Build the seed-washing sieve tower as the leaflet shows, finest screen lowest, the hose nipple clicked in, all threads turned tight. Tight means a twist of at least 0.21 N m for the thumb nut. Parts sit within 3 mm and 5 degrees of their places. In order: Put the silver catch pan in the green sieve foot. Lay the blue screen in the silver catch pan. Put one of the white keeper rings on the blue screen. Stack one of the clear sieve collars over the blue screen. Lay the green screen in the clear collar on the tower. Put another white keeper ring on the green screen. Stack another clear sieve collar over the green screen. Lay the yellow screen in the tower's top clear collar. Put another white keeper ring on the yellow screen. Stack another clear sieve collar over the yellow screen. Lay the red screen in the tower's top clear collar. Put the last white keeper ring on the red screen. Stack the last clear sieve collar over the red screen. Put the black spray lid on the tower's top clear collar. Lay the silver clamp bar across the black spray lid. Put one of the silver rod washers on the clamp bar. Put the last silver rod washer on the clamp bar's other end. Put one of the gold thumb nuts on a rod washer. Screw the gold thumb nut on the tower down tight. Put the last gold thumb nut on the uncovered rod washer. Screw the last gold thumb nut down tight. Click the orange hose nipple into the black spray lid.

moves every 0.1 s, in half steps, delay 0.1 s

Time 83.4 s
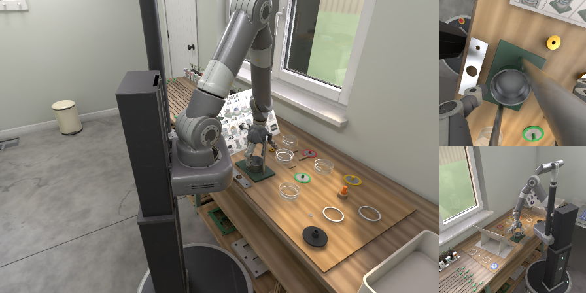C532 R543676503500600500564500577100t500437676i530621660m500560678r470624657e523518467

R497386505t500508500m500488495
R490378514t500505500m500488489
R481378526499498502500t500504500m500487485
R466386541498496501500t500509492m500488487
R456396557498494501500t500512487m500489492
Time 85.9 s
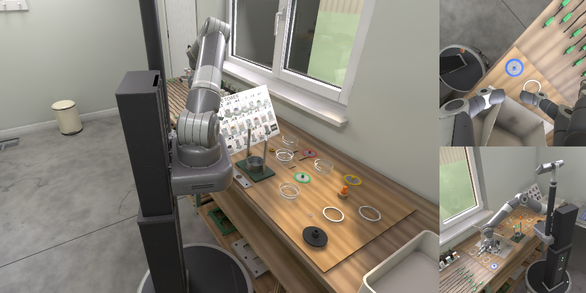C532 R467651596500600498530502595025t500475658i530625656m500523660r470625657e495542509

R496620507
R501608502
R504582499
R502554499502498501500
R502528499
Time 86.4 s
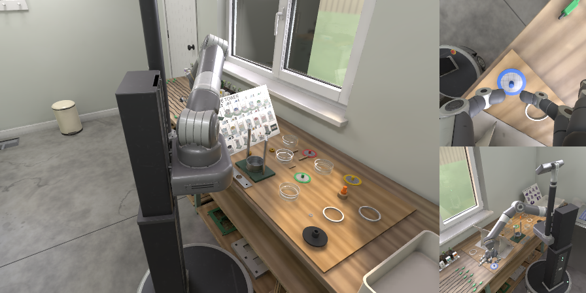C532 R466680598500600499530501595024t500475658i530625657m500523660r470625657e494558519

hold
R502502501
hold
hold
R501512496
R503524495
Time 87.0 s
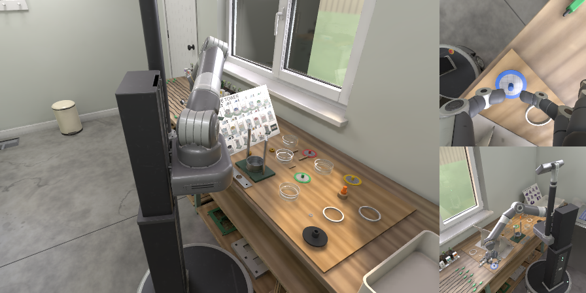C532 R466682598500600499529501596024t500475658i530625657m500523660r470625657e494560520

R503532495
R502532499
R501524498
R500514500
hold
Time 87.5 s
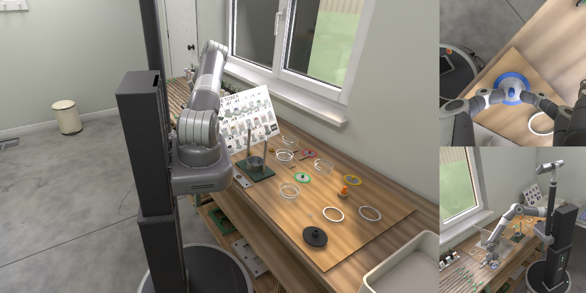C532 R467690598500600499529501596024t500475658i530625657m500523660r470625657e494564521

R500502500
Rt500505500m500496500
Rm500495500
R501500498t500505500m500495500
Rt500504500m500495500
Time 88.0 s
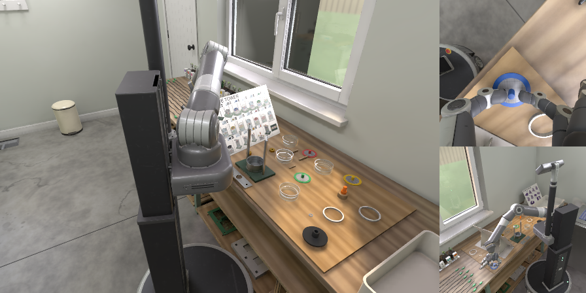C532 R467691598500600499529501596018t500478658i530625657m500519660r470625657e494564522

Rm500495500
Rt500503500m500495500
Rt500504499m500495500
Rt500500499i500499501m500498499
Rt500502498i500496503m500495497r500498502
Rt500504497i500493506m500492495r500494505
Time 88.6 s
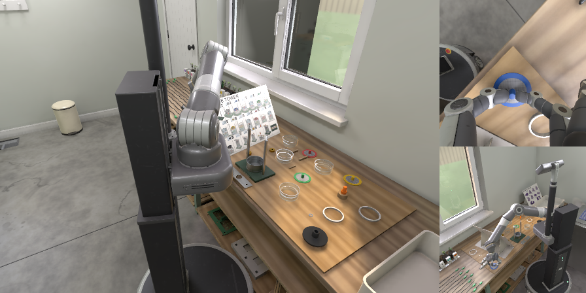C532 R467691597500600500529501596009t500482659i530625657m500514661r470625657e494564522

Rt500505497i500493506m500491495r500492507
Rt500506497i500492506m500491496r500492506
Ri500492506m500491496r500492506
Ri500492506r500492506
Ri500492505r500492505
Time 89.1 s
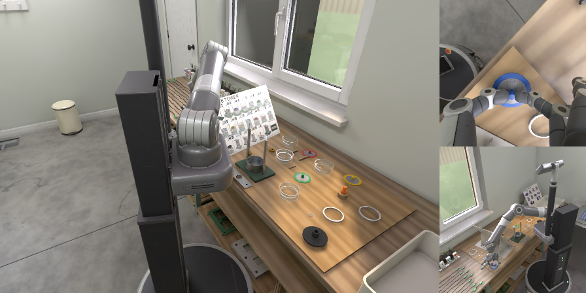C532 R467691597500600500529501596008t500482658i530615665m500513660r470615665e494564522

R500498500i500492505r500492505
R500486500i500492505r500493504
R498468499i500492505r500492505
R500438500i500492504r500493504
R501412498
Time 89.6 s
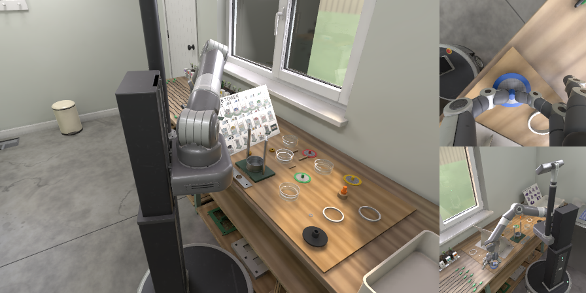C532 R467687598500600500529500596007t500482658i530603672m500513660r470604672e494562521

R504390493e511438468
R509380488500502500500i500497501r500498501e515432460
R520376478
R528380466498502499500
R537386454498504499500
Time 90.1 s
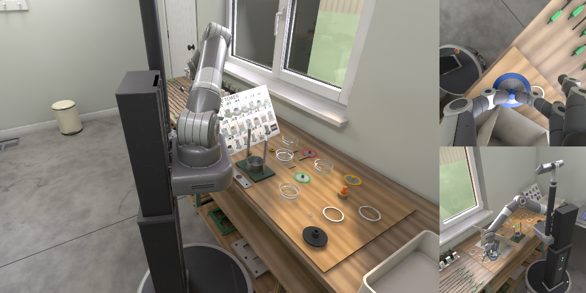C532 R469658595500600501530499595007t500482658i530596676m500513660r470599675e497544511

R544392443498506499500
R550400435498506501500
R555404434498506501500
R555404432498508499500
R556406430496510499500
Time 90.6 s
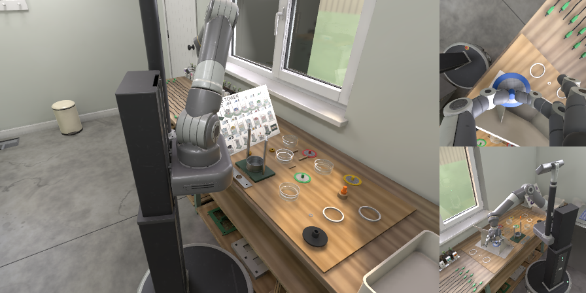C532 R481629580499600501535499594007t500482658i530595676m500513660r470599675e501523490

R559414425496510499500
R566426420498510499500
R573448412498512499500
R577470403498514501500
R580496401498516501500
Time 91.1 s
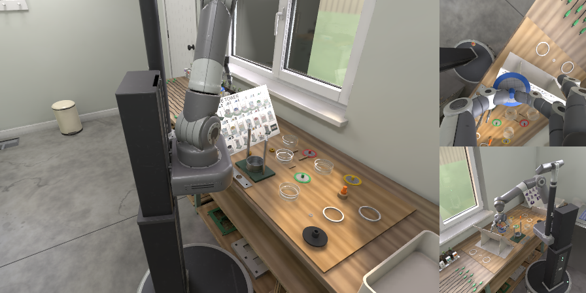C532 R498608559500600501544499590007t500482658i530595676m500513660r470599675e499508464

R582514402496516499500
R582522402496514499500
R579524403498514499500
R580526401498514499500
R578530401498512499500
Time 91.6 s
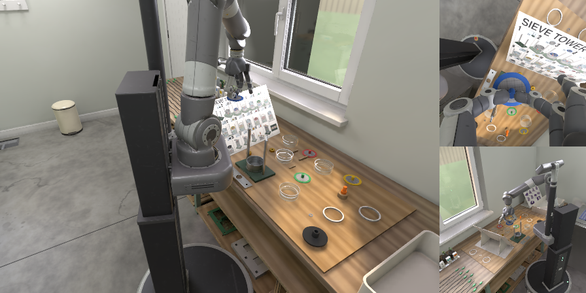C532 R520611532500600500556500583007t500482658i530595676m500513660r470599675e491503445

R574540406498510499500
R570552413498508499500t500506498i500499500m500491495r500499500
R558576430498506499500
R543600447500506500500
R524616471r500497501
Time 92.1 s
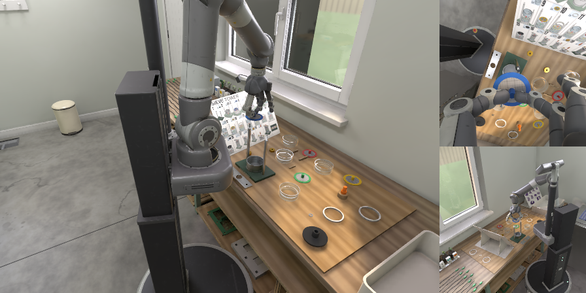C532 R539625507499600500563501578007t500482658i530594676m500513660r470597675e491502441

R509624488
R501626498
R498624501
R498614501
R498598501
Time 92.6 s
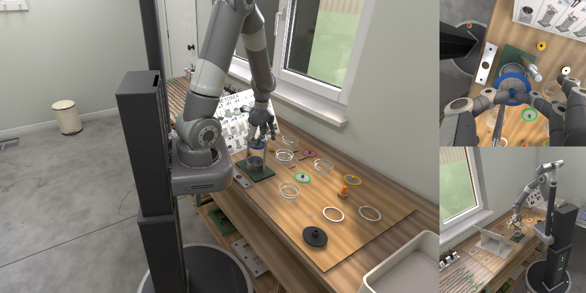C532 R543658503499600500564501577007t500482658i530594676m500513660r470595676e512509455

R498570501
R499542502
R499518502
R499504502501500498500
hold
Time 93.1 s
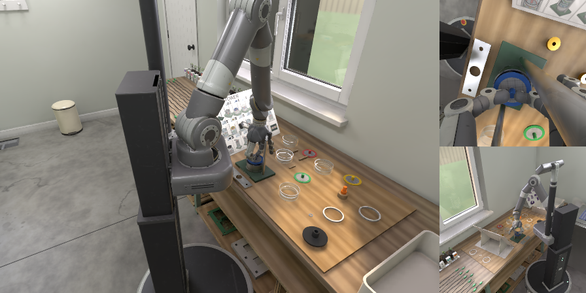C532 R542675503499600500564501577007t500482658i530594676m500513660r470595676e523517466

hold
R501506498
R501510498
R500514500
R500516500
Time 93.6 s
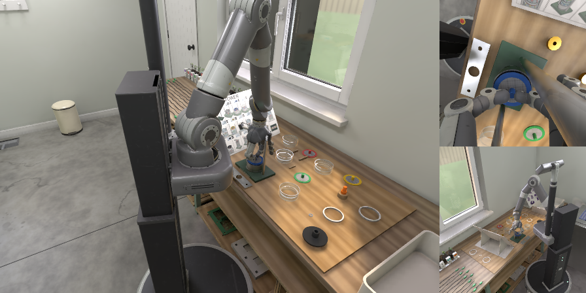C532 R543676503500600500564500577007t500482658i530594676m500513660r470595676e523517467

R500518500
R500516500
R500514500
R498510499
R500506500
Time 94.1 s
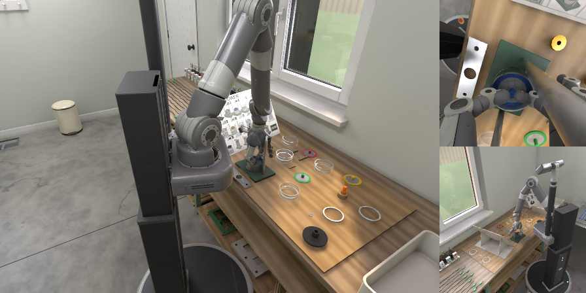C532 R543681503500600500564500577007t500482658i530594676m500513660r470595676e525520470

hold
hold
Rt500503499m500495498
Rt500501500m500499500
Rt500498500m500502500
Rt500497500m500503500
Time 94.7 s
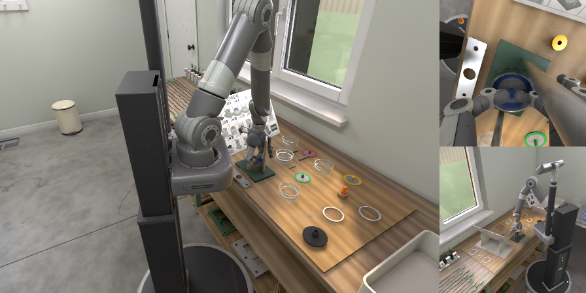C532 R543681503500600500564500577007t500482658i530594676m500513660r470595676e525520470

Rt500495500m500504500
R499504498t500495500i500502499m500505500r500502499
Rt500495500m500505500
Rt500495501m500504500
Rm500504500
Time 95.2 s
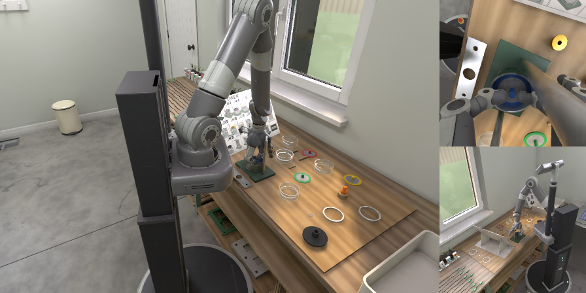C532 R543681503500600500564500577015t500478657i530595675m500517659r470596676e525520471

Rm500504501
R498494499
R499482498t500497502
R501456498t500500501i500507497m500500501r500507497
R500428500t500502500i500514492m500499500r500517490
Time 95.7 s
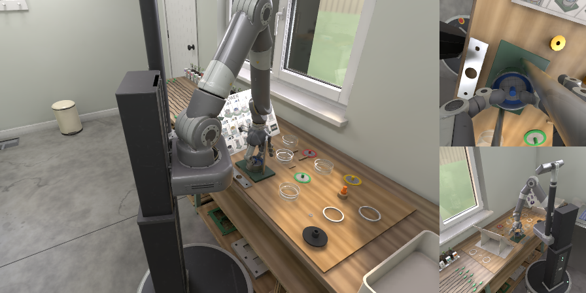C532 R542678503500600500564500577023t500475658i530596675m500521660r470596675e524519469

R500402500t500503499i500521487m500498500r500519488
R501386498i500519488r500516489
R503378495i500514490m500499500r500512491
R507378489i500509493r500508494
R518392478r500506495
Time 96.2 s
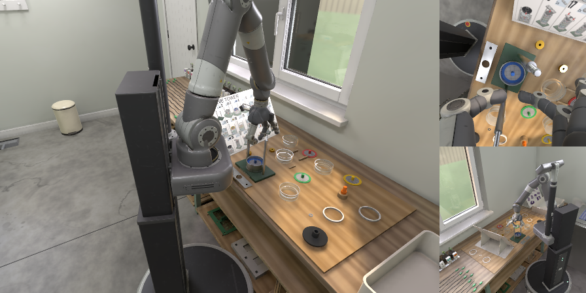C532 R543649502500600501564499577019t500477658i530620661m500520660r470619661e508506451

R531416463r500504497
R543450447i500502499r500503498
R555482434498498501500
R562514421
R568540416
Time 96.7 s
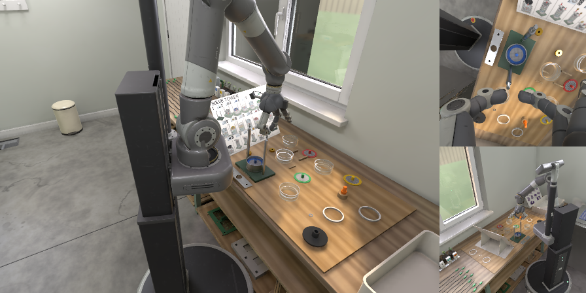C532 R554634489500600500563500577018t500478658i530625657m500520660r470625657e495502440

R569556413500500500500
R569564413500498500500
R566566414
R568566415499498498500
R568566415
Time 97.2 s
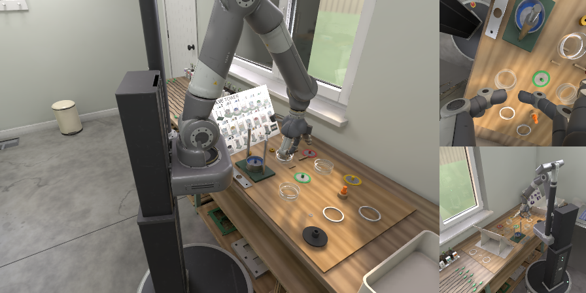C532 R572650465499600500562501578018t500478658i530625657m500520660r470625657e511506440

R566566414
R568566415499498498500
R568566415
R568566415
R568566415501498498500
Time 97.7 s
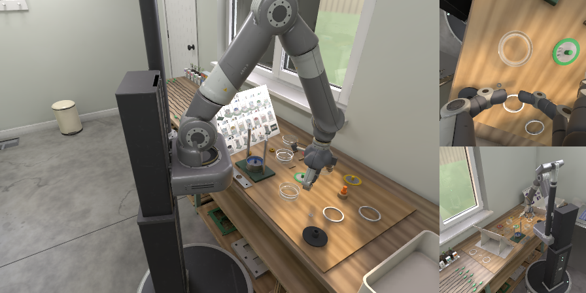C532 R591668442499600500561501579018t500478658i530625657m500520660r470625657e534516435

R563562419
R556554430
R542542449
R527530468
R514518485
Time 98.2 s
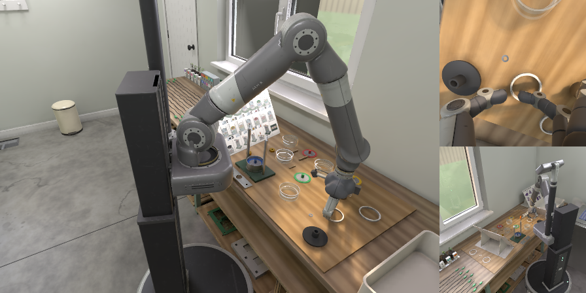C532 R605683423499600500561500580018t500478658i530625657m500520660r470625657e551530424

hold
R500500500
hold
hold
R499512502
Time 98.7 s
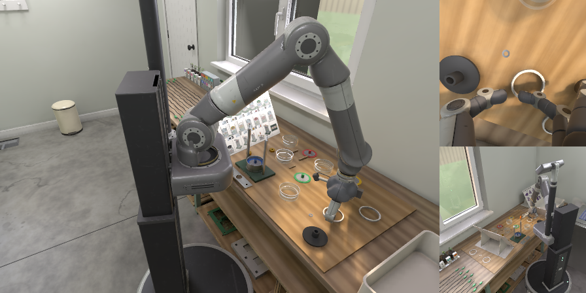C532 R606684422500600500561500580018t500478658i530625657m500520660r470625657e553532422

R498526501
R498530501
R500528500
R500522500
R498516499
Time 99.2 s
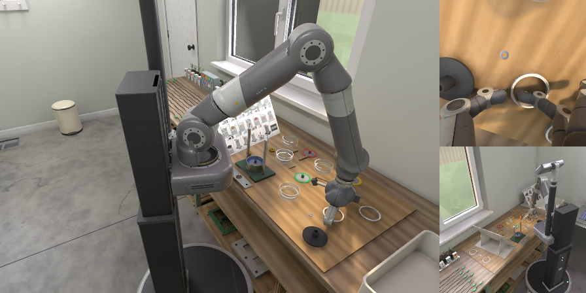C532 R606691422500600500561500580018t500478658i530625657m500520660r470625657e557536422

R498508499
hold
hold
Rt500505500m500495500
hold
Rm500495500
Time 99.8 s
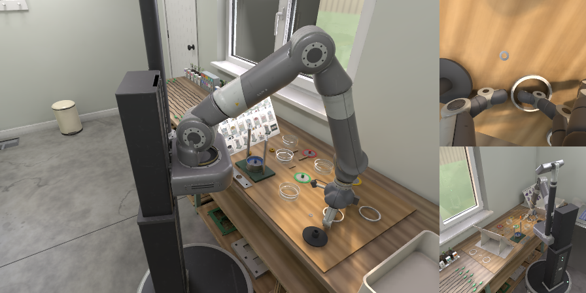C532 R606692422500600500561500580015t500479658i530625657m500518660r470625657e558537422

Rt500504500m500495500
Rt500503500m500495500
Rt500503500m500495500
Rt500504500m500495500
Rt500504500m500495500
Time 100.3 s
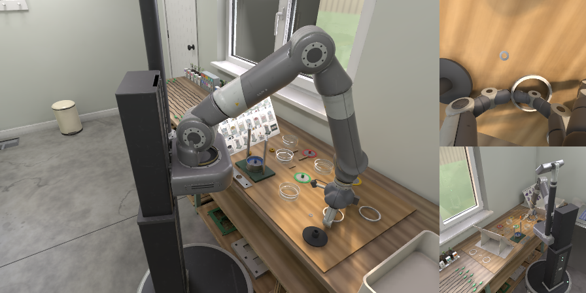C532 R606692422500600500561500580003t500484658i530625657m500510660r470625657e558537422

Rt500504500m500497500
Rt500500499m500499499
Rt500502498i500498501m500496497r500499501
Ri500496504m500495497r500496503
Rt500503498i500493505r500494505
Rt500502499i500492506
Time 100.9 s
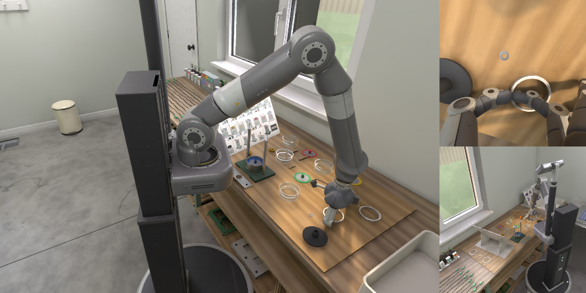C532 R606692422500600500561500580000t500487657i530622659m500507659r470622659e558537422

Rt500503499i500492506m500495498r500492506
Ri500493505r500492506
Rt500504498i500493505m500494497r500492506
R500496500i500492505m500493496r500492505
R498484501t500505497i500492505m500492496r500492505
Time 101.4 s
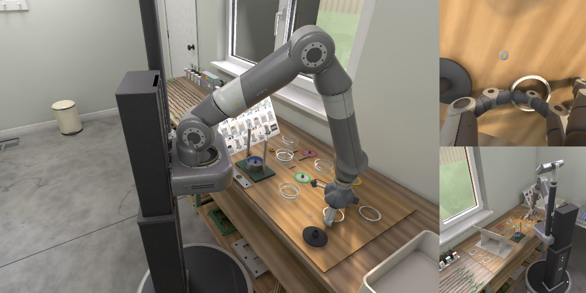C532 R606692422500600500561500580000t500487658i530614665m500507660r470615665e558537422

R486468513t500506497i500492505m500491495r500492505
R469450533498502499500i500492505r500492505
R453436552498506499500i500492504r500492505
R441426565499508502500i500492504r500492504
R436422570499510502500i500492504r500494503
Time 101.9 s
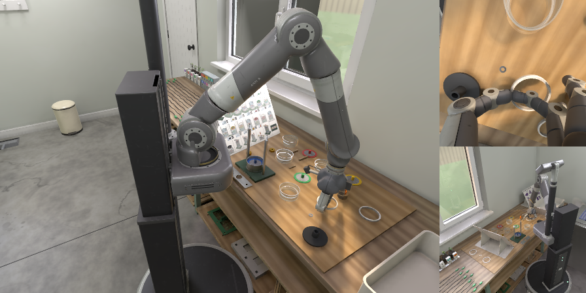C532 R598680431501600500563500578000t500487658i530601673m500507660r470602673e549527427

R434420569500510500500
R432420571501510502500r500496502
R434422571501512502500
R434422571499512502500
R434422571499512502500
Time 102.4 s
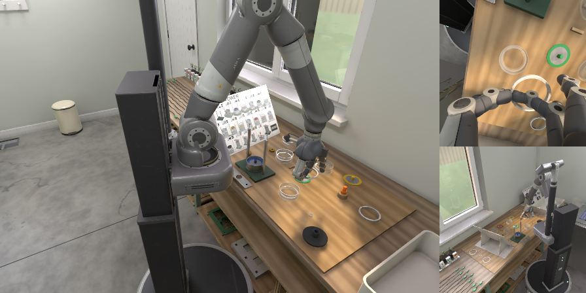C532 R582660448501600500570499572000t500487658i530595676m500507660r470596676e524511437

R434420571501514502500
R436420572501514502500
R435420574501512502500
R433422573499512502500
R431430575499514502500
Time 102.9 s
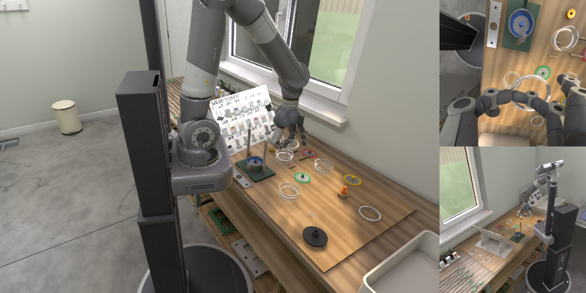C532 R562636470501600500579499562000t500487658i530595676m500507660r470595676e497502437

R427446582501514502500
R421472587501512502500
R421500587501510502500
R432528577501508504500
R447554559501506502500
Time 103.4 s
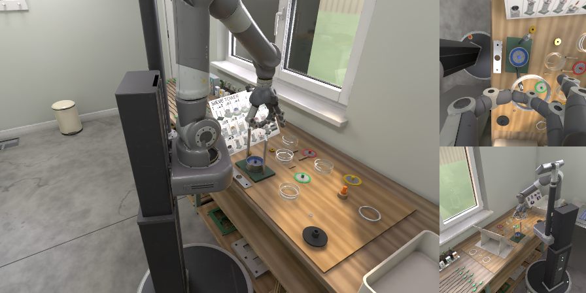C532 R541628492501600500585499553000t500487658i530595676m500507660r470595676e483501435

R469578537
R485600517502502501500
R497616505
R502626501
R500618500
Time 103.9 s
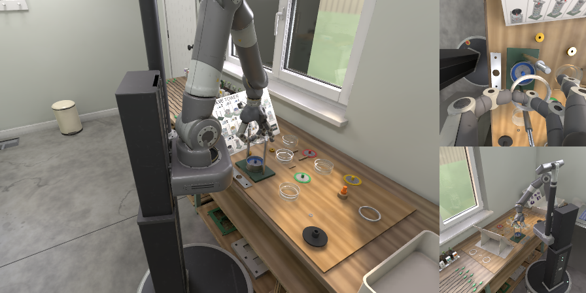C532 R535653499500600499587501550000t500487658i530595676m500507660r470595676e501504447

R500606500502500501500
R500582500
R502554501
R501528498
R501510498
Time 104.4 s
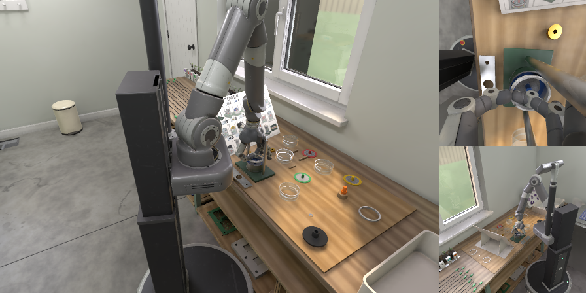C532 R535676499499600499586501550000t500487658i530595676m500507660r470595676e520515464

hold
R500500500
hold
R500502500
R502506499
R502510499
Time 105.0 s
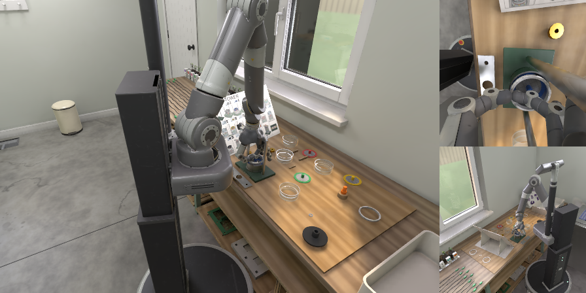C532 R535677499500600500586500550000t500487658i530595676m500507660r470595676e520515465

R500510500
R500510500
R500508500
R500506500t500503498m500495497
Rt500501500m500499500
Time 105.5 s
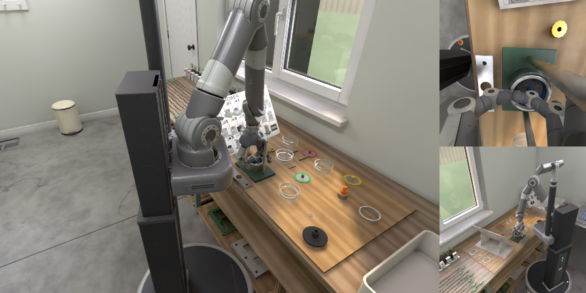C532 R535679499500600500586500550000t500487658i530595676m500507660r470595676e522517468

Rt500498500m500502500
Rt500497500m500503500
Rt500491501i500511494m500510500r500511494
Rt500494500i500517491r500517491
Rt500494500i500517491m500508500r500520488
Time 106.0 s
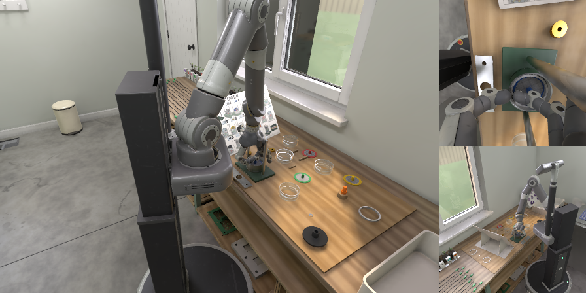C532 R535679499500600500586500550006t500483658i530599674m500512660r470600674e522517468

Ri500516490m500505501r500516489
Rt500499500i500514489m500505501r500512491
Ri500511491r500510492
Rt500501500
Ri500504497
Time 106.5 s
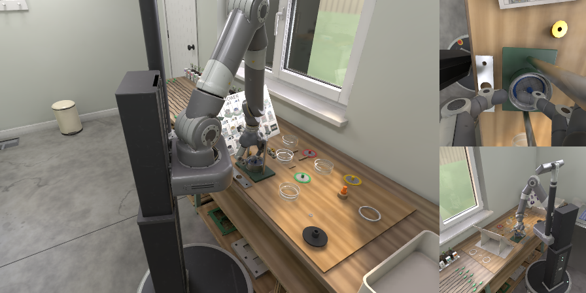C532 R535679499500600500586500550015t500479658i530622659m500518659r470623659e522517468

Rm500503502r500501499
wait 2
R502488501r500502498
R502470501t500495500m500508502r500502498
R502446501t500486501m500513500
R504430501t500482504m500519507
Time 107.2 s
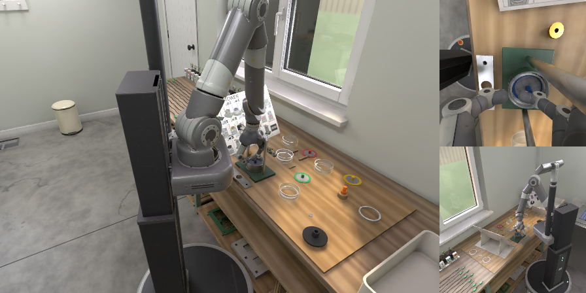C532 R535676499500600500587500550018t500480658i530625657m500521661r470623659e520515465

R520434509500502500500t500480513m500522517
R540452521500506500500t500471517m500520514r500503497
R562482533499510502500t500472514m500524510
R579506544499514502500t500479507m500517503
R596522550500518500500
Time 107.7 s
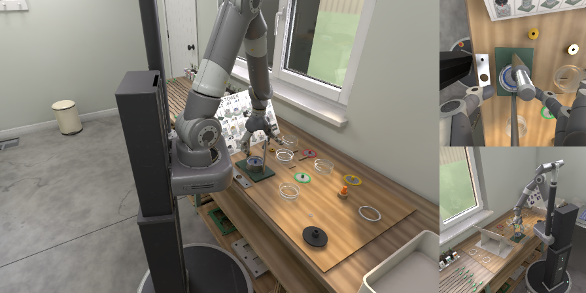C532 R543662503500600500589500546080t500447674i530625657m500551677r470623659e516511456

R607528555500522500500
R609530558500524500500t500499499
R607528555501522498500
R593524547501516496500
R575522538501512496500
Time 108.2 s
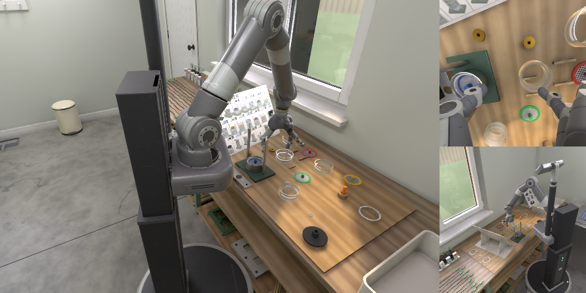C532 R569669516498600500595502530102t500436676i530625657m500562678r470622659e534524468

R547518525
R523512514501502498500
R507504506
hold
hold
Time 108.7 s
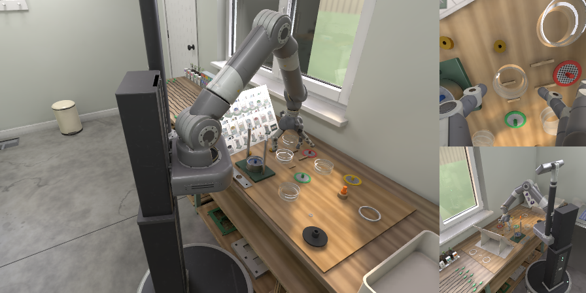C532 R583674524499600499598501522103t500436676i530625657m500562678r470622659e541532473

R498516499
R496532499
R496538499
R499536498
R499528498
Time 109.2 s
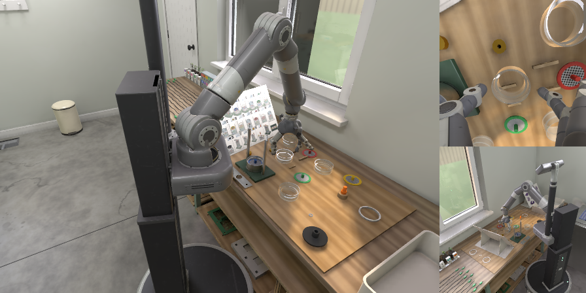C532 R583679524500600499597500522103t500436676i530625657m500562678r470622659e542535475

R500520500
R500510500
hold
hold
Rt500505500m500496500r500502498
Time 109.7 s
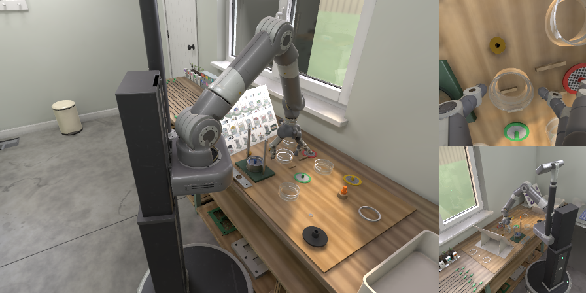C532 R583684524500600500597500522103t500436676i530625657m500562678r470622659e544537476

Rt500513500m500488500
hold
Rm500488500
Rt500495500m500499500
Rt500499500i500498502m500493499r500501499
Rt500506500i500494505m500486499r500497502
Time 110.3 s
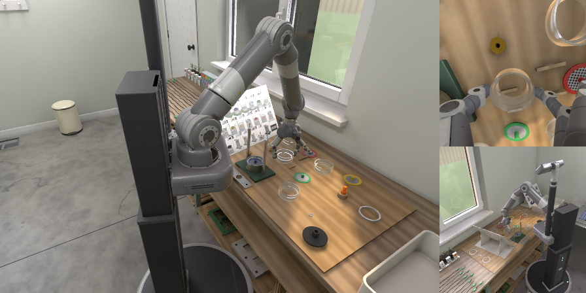C532 R583684524500600500597500522083t500444676i530625657m500551678r470621660e544537476

Rt500514499i500491508m500477497r500494505
Rt500514499i500491507m500480497r500493506
Rt500517499i500492506m500478497r500494504
Ri500492506r500495503
Ri500492505r500496503
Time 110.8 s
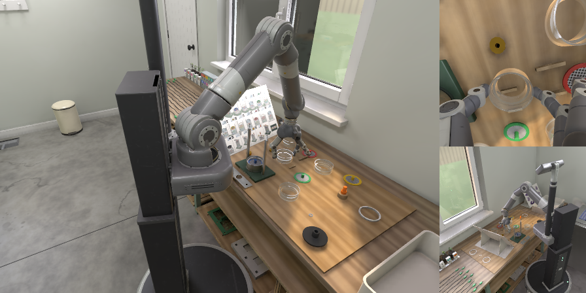C532 R583684524500600500597500522080t500444676i530615665m500547678r470612667e544537476

Ri500492505r500493504
R500498500
R500486500i500494504m500477496r500497502
R496472499i500494503r500496502
R487458493
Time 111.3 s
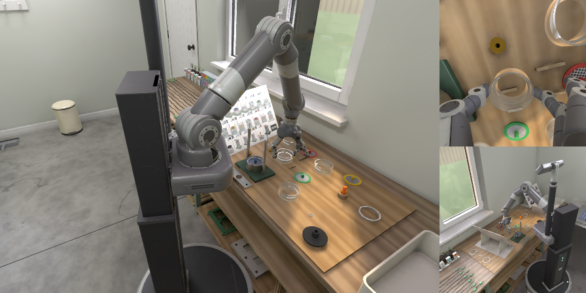C532 R583683524500600500597500522080t500445676i530605672m500548678r470604672e544537476

R473450485i500498501r500498501
R453446475500502500500i500497501r500498501
R431450463
R413456454499504502500
R400464449499504502500i500497501r500498501
